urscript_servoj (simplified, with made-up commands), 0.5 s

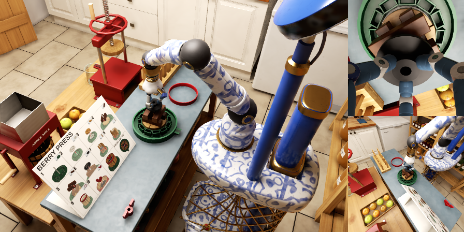R joints -39 33 -54 114 33 50 -65, 470 -31 177, 0 -2 -100, 84 54 -1, 27, tips 0 -21 146, 18 11 145, -19 11 146. Torso joints 579. Base. Camera -25 831 1164, 28 -62 -74, -91 -42 1
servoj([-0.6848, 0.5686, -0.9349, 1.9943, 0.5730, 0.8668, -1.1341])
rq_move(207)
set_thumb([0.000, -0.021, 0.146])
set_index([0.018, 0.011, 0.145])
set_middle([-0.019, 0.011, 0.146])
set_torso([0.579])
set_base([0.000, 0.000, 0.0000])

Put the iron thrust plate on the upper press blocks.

servoj([-0.6647, 0.5847, -0.9093, 2.0056, 0.5937, 0.8386, -1.1510])
rq_move(234)
set_thumb([0.000, -0.006, 0.139])
set_index([0.002, 0.000, 0.136])
set_middle([-0.001, 0.000, 0.136])
